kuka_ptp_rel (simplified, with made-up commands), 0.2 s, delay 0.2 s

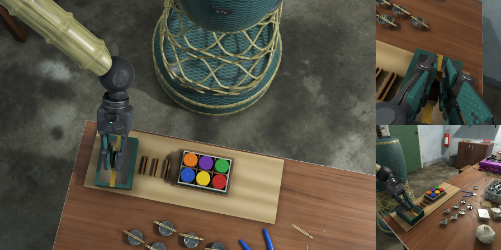R joints 149 42 25 140 37 50 114, 662 -214 81, 80 3 -61, 4 -100 0, 14. Torso joints 399. Camera 823 3 1236, -24 -4 -97, -16 99 0

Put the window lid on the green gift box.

PTP_REL {A1 2.28, A2 -0.25, A3 -0.19, A4 -0.15, A5 2.53, A6 -1.15, A7 -1.42}
GRIP(11.5)
